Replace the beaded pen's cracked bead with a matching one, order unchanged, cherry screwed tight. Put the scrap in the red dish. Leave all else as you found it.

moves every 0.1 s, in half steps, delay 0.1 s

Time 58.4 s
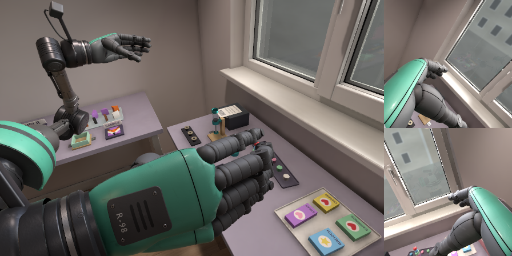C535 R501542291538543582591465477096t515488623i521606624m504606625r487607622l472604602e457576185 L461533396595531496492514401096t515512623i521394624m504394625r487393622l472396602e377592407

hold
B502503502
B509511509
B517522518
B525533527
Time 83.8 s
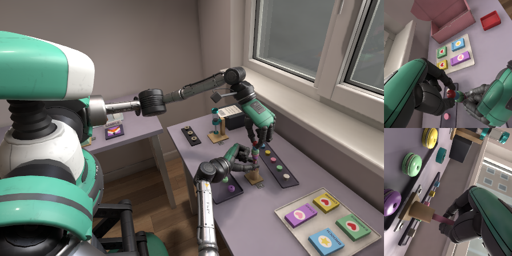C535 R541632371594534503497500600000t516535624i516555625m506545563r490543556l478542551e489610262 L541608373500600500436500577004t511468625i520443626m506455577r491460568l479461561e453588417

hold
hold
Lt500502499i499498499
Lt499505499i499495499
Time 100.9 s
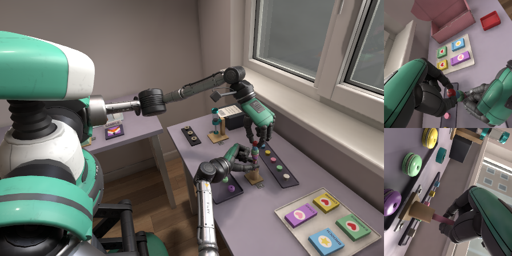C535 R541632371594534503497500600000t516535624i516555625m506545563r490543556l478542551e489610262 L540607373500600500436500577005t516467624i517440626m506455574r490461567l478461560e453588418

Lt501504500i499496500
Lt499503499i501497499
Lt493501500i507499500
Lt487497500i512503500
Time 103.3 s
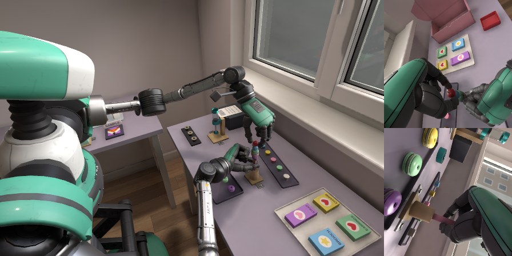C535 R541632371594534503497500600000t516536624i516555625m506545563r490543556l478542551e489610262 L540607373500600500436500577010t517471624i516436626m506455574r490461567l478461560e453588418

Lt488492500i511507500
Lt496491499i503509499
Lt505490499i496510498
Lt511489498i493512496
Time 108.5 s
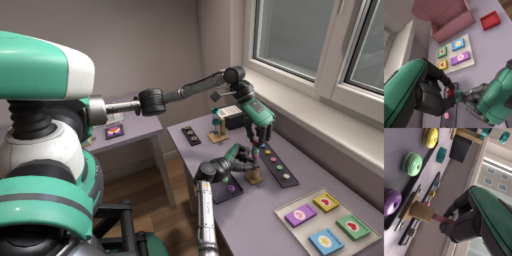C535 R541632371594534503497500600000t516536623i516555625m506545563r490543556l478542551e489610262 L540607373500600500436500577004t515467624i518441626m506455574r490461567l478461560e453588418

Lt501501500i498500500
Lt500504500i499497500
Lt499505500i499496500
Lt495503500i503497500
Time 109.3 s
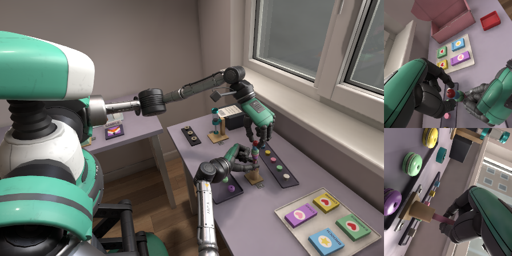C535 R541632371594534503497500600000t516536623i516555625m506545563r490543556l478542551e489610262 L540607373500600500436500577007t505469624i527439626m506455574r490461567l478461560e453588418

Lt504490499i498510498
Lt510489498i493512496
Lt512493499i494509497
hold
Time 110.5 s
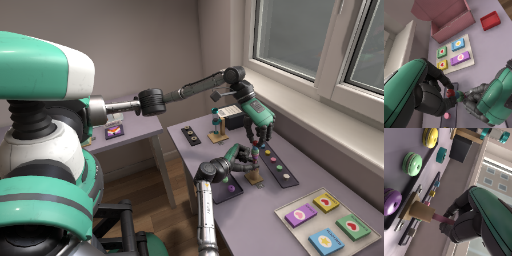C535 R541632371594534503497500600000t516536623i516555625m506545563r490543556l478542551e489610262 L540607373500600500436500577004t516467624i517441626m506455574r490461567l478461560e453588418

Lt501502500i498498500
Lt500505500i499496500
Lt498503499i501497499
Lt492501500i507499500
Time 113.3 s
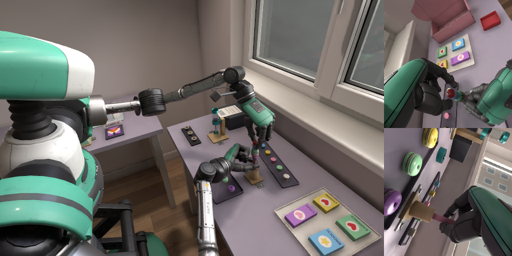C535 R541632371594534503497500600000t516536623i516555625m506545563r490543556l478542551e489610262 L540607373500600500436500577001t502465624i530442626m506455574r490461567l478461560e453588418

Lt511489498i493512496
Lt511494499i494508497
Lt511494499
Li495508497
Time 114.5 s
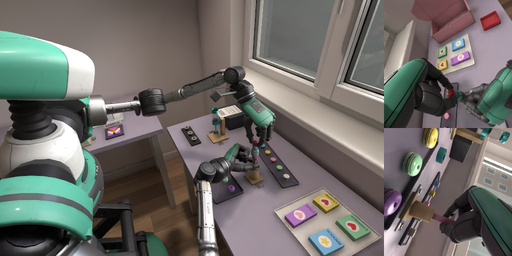C535 R541632371594534503497500600000t515536623i516555625m506545563r490543556l478542551e489610262 L540607373500600500436500577005t516468624i516440626m506455574r490461567l478461560e453588418

Lt501504500i500496500
Lt498503500i502497500
Lt492500500i508500500
Lt486495500i512504500
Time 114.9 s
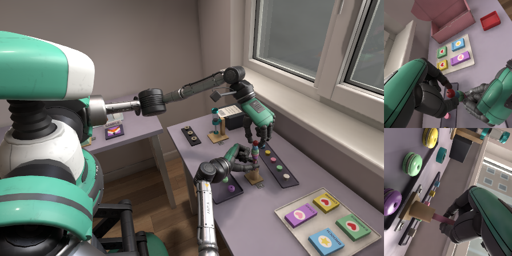C535 R541632371594534503497500600000t515536623i516555625m506545563r490543556l478542551e489610262 L540607373500600500436500577011t516471624i517436626m506455574r490461567l478461560e453588418

Lt486492500i513507500
Lt493492499i507508499
Lt502491499i499509498
Lt509489498i493512497
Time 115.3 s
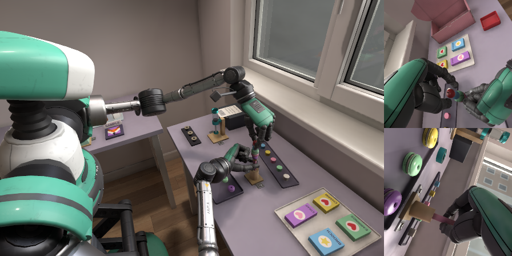C535 R541632371594534503497500600000t515536623i516555625m506545563r490543556l478542551e489610262 L540607373500600500436500577000t502464624i530444626m506455574r490461567l478461560e453588418

Lt511489498i493511497
Lt511494499i495508497
Lt511494499i495507497
Lt512493498i495508496
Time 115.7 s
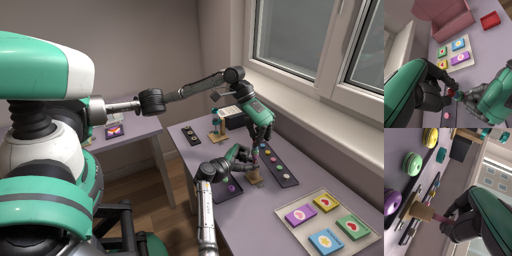C535 R541632371594534503497500600000t515536623i516555625m506545563r490543556l478542551e489610262 L540607373500600500436500577000t505463624i527446626m506455574r490461567l478461560e453588418

Lt511491497i494508496
Lt511490496
Lt510488495i495510495
Lt509487495i496512495
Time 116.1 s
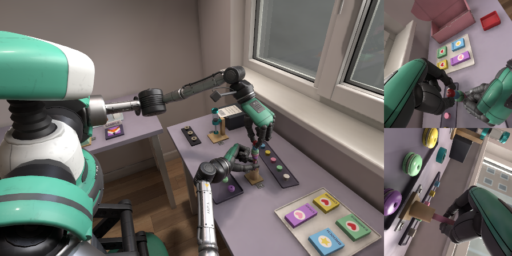C535 R541632371594534503497500600000t515536623i516555625m506545563r490543556l478542551e489610262 L540607373500600500436500577003t511467625i521442626m506455574r490461567l478461560e453588418

Lt508486495
Li499513496
Lt502490497i501509497
Lt500498499i500501499
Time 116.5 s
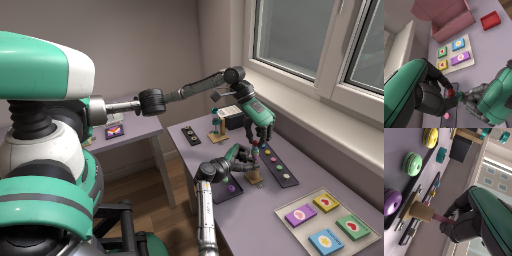C535 R541632371594534503497500600000t515536623i516555625m506545563r490543556l478542551e489610262 L540608373500600500436500577005t518467624i516440626m506455574r490461567l478461560e453588418

Lt500504500i499496500
Li499496500
Lt498503500i501497500
Lt496501500i503499500
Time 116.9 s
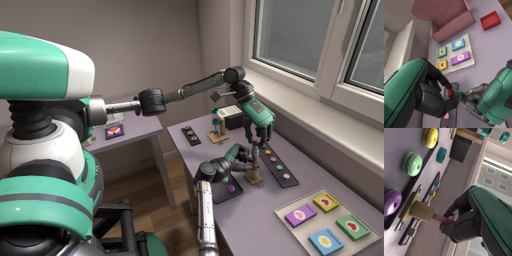C535 R541632371594534503497500600000t515536623i516555625m506545563r490543556l478542551e489610262 L540607373500600500436500577010t518471624i515437626m506455574r490461567l478461560e453588418

Lt495500500i504500500
Lt501500500i499500500
Lt501500500i497499500
Lm500501500r500499500
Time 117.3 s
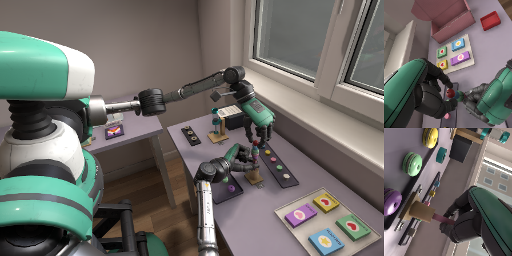C535 R541632371594534503497500600000t515536623i516555625m506545563r490543556l478542551e489610262 L540607373500600500436500577011t514471624i518436626m506455574r490461567l478461560e453588418

hold
Lt500495500i501507499
L500496500i501507500
hold
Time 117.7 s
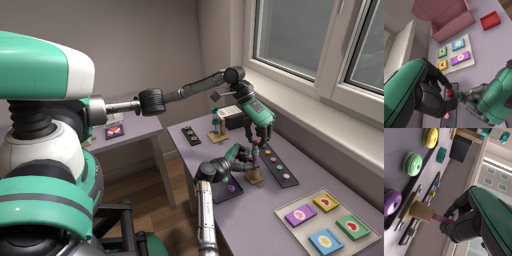C535 R541632371594534503497500600000t515536623i516555625m506545563r490543556l478542551e489610262 L540607373500600500436500577007t515469624i516439626m506456574r490460567l478461560e453588418

Lt500498499i500503499r500499499l500500499
L499498503500478500500t501492498i501508497m500500498r500499498l501500498
L499498503501434502500t501487496i502513495m500500497r500500497l501500497
L498498504500398500500t501486496i502514495m500500497r500500497
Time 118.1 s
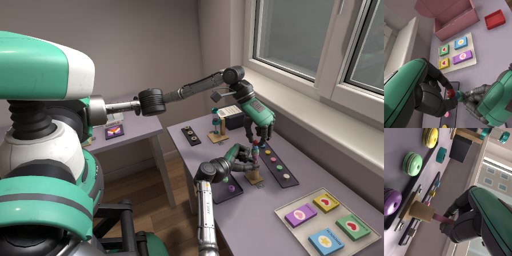C535 R541632371594534503497500600000t515536623i516556625m506545563r490543556l478542551e489610262 L541607374499600501422499563005t515468624i516440626m506456572r490460565l479461558e452589420

L497496502500382500500t501485496i502515495m500500497r500500497l501500497e491496517
L498496501500380500500t501486496m500500497r500500497
L499494503500378500500m500500497r500500497l500500498
L498494501502378499500m500500497r500500497l500500498
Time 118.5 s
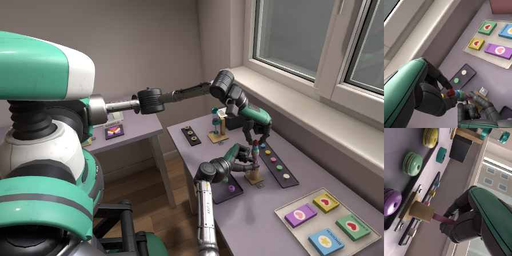C535 R541632371594534503497500600000t515536623i516556625m506545563r490543556l478542551e489610262 L541607374499600500401499485004t516467624i515440626m507456569r491460561l479461555e453588419

Rt503516494 L498496501502378499500e539464428
L497498499501380502500m500500497r500499497l500499498e540430423
L497498499501380502500e537404413
L497496502503400501500m500500497l500499498e526418415
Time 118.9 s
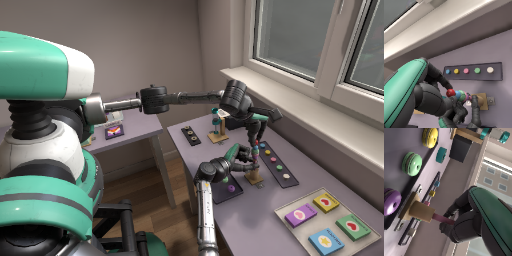C535 R541632371594534503497500600000t516536623i516555625m506545563r490543556l478542551e489610262 L540607374499600499446499416004t515467624i516440626m507456566r491459558l479460553e460575404

L498494504503444498500m500500497r499499499
hold
hold
Lm500499500r500499499l500499499
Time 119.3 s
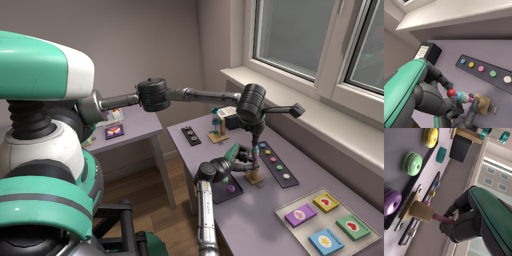C535 R541632371594534503497500600000t516536623i516555625m506545563r490543556l478542551e489610262 L540606374500600500469501405004t515467624i516440626m507456563r490459557l479459552e462570397

L499498498
hold
L499498498
L499498498
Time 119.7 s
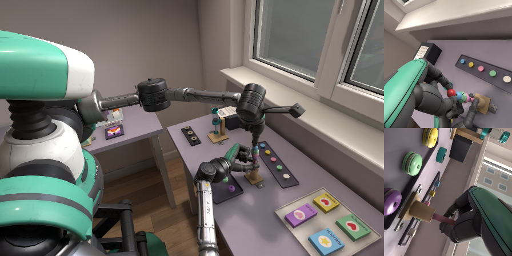C535 R541632371594534503497500600000t516536623i516555625m506545563r490543556l478542551e489610262 L540606374500600500468500405005t515467624i516440626m507455563r490458556l478458551e462570397

hold
hold
hold
L500492500e498488501
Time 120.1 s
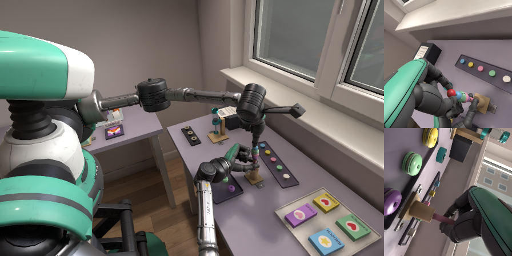C535 R541632371594534503497500600000t516536623i516555625m506545563r490543556l478542551e489610262 L540606374500600500468500405005t515467624i516440626m507455563r490458556l478458551e462570397

L500486500e499482498
L498482501e498480501
L497484499e499484498
Le498490501
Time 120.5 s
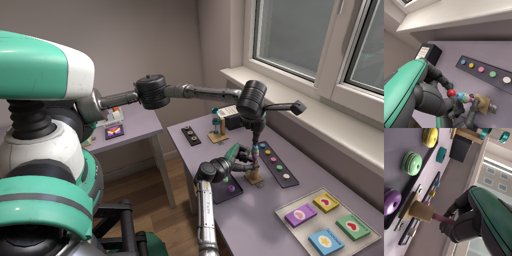C535 R541632371594534503497500600000t516536623i516555625m506545563r490543556l478542551e489610262 L540603374500600500468500405005t515467624i516440626m507455563r490458556l478458551e462567397

hold
hold
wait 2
L498498501
hold
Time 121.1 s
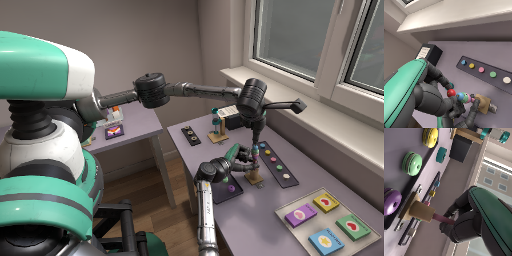C535 R541632371594534503497500600000t516536623i516555625m506545563r490543556l478542551e489610262 L540603374500600500468500405005t515467624i516440626m507455563r490458556l478458551e462566396

L498498504
hold
hold
hold
R494498501t501508498i501493498 L491482512503518493500e487482545
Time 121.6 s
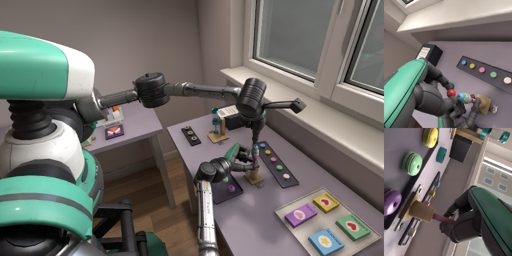C535 R541632371594534503497500600000t516536623i516555625m506545563r490543556l478542551e489610262 L540603374500600500468500405005t515467624i516440626m507455563r490458556l478458551e462566397

R492498502t500499500i500499500 L481468527505538485500e474470590
R490498503i500501500 L472458542508552481500
R488498503t500499500i500501500 L468460545507558480500
R477492500t501500499i500502499 L466466548507560477500
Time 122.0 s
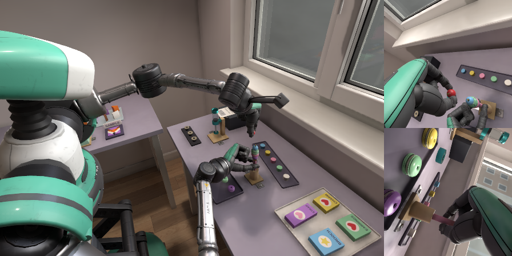C535 R540632371594534503497500600003t515533624i516557625m506545563r490543556l478542551e489610262 L537597380511599503444509417005t515467624i516440626m507455563r490458556l478458551e454562418

R466484497t501500499i500503499 L465478551507562477500
R461474497500502507500t500492500i499510500m500499504r500498504l501498502 L463490555508562479500
R467464499499502514500t499490501i499512501r500499503l500499503 L462496558508562479500
R484452500498500524500i499510501m500499508r500498507l501498506 L462500558507562477500
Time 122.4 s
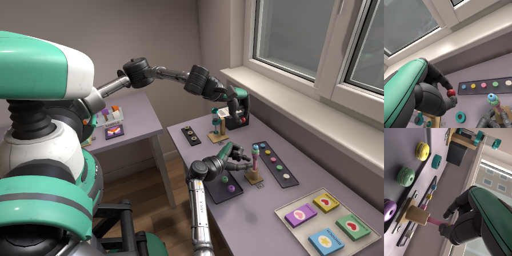C535 R533629371593537503497500600010t516529624i516563625m506544565r490542558l478541552e490610262 L530593391528596501417525450005t515467624i516440626m507455563r490458556l478458551e435565441

R500446500498500532500r500500504l500499504 L463500559507562477500
R507446500498500536500r500500504 L463500559507562477500
R508448502498500536500t500499500m500500502r500500502l500500502 L463502559508560479500
R508450502499500533500m500500502r500500502e522458513 L465502558507558480500
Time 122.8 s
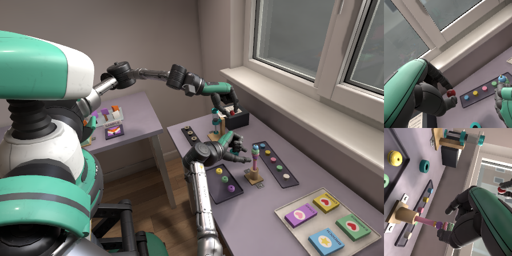C535 R533620371584554502497500600019t515523624i515571626m506543571r490542563l478540557e493604263 L524593401540591494409539486005t515467624i516440626m507455563r490458556l478458551e416570453

R510456501499500529500m500500502e519462512 L470500555507556480500
R508464502500500523500m500500502r500499501l501500501 L477500551505548481500
R507470500499500522500r500499501 L482498544502540485500
R504474500500500516500l500500501 L487498533502530487500
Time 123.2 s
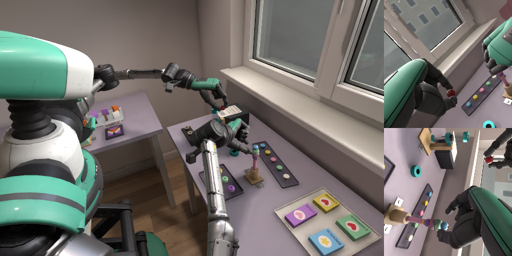C535 R534612371571570502497500600019t515523624i515571626m506543573r490541565l478540558e497596265 L518593411548586482417551523005t515467624i516440626m507455563r490458556l478458551e397572457

R504480500500500512500r500499501 L490498522502522492500
R503490501500500507500 L493500511501512495500
R500496500 L498498504501506497500
L500500500
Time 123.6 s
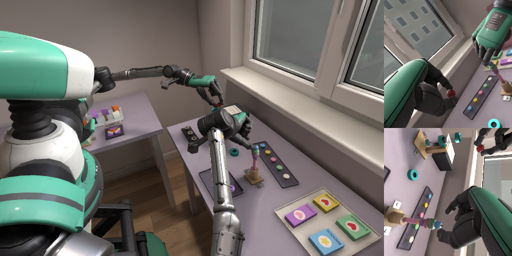C535 R535608371565576502497500600019t515523624i515571626m506543574r490540566l478540559e498594267 L515592416550583475425556536005t515467624i516440626m507455563r490458556l478458551e393574457

hold
Lt500487495i503515494r500499500
hold
hold
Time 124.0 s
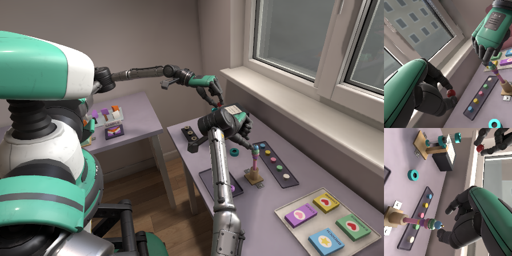C535 R535608371564577502497500600019t515523624i515571626m506543574r490540566l478540559e498594267 L515592416550583475426556537005t515467624i516440626m507455563r490458556l478458551e394574457

L499500498
R502498499
Lt503485496i501513496
hold
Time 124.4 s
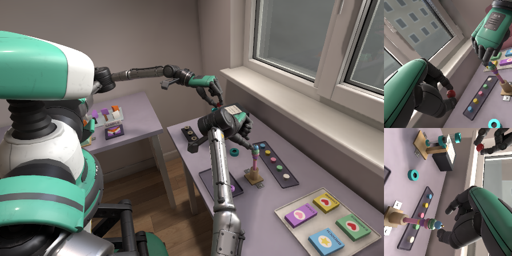C535 R535608371564577502497500600019t515523624i515571626m506543574r490540566l478540559e498594267 L515593416550583475426556537005t513469624i517442625m507455563r490457556l478458551e394574457

hold
hold
R513514502t500505500i500494500
R525526504t500510500
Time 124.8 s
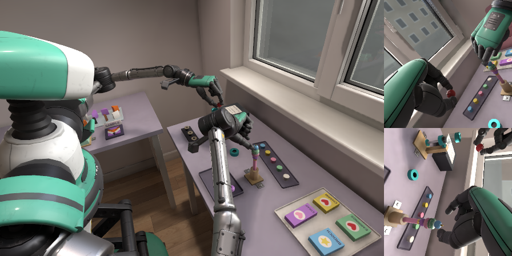C535 R535608371564576502497500600019t515523624i515571626m506543574r490540566l478540559e498594267 L515592416550583475426556537005t515468624i516441626m507455563r490457556l478458551e394574457

R527530502t500507500i500494500
R520520502t500504500i500494500
R510510501t500499500i500498500
Rt501504499i501495499m500501499r500501499l501500499
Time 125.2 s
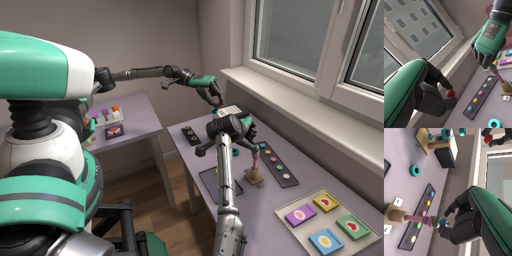C535 R540613372564577502497500600008t515531624i515564626m506543574r490540566l478540559e498596267 L515593416550583475426556537005t515468624i516441626m507455563r490457556l478458551e394574457

Rt501509497i501492497m500500497r500500497l501500497
Rt501511497i501491497m500500497
Rt501511497i501492497m500500497r500500497
Rm500500497r500500497l500500498
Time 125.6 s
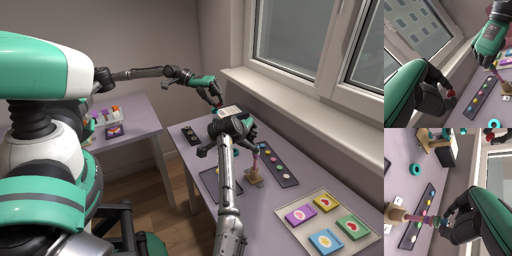C535 R540613372564576502497500600004t515532624i516559624m507543571r490540563l479540557e498596267 L515592416550583475426556537005t515468624i516441626m507455563r490457556l478458551e394574457

Rm500500497r500500497l500500498 L500500500
Rm500500497r500500497l501501498
R500498500i501493498m500500497r500500497l501501498
R500486500m500500497l500501498
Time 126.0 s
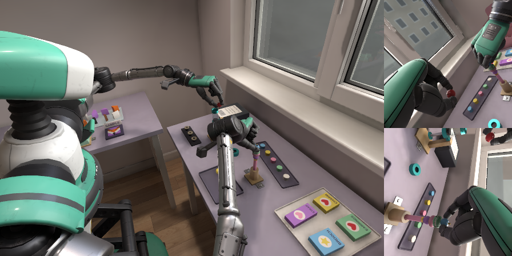C535 R540613372564576502497500600004t515532624i516559624m507544568r490540560l479540555e498596267 L515593416550583475426556537005t515468624i516441626m507455563r490457556l478458551e394574457

R501472502
R499464503m500501497r500501498l500500498
R493468500
R463478496
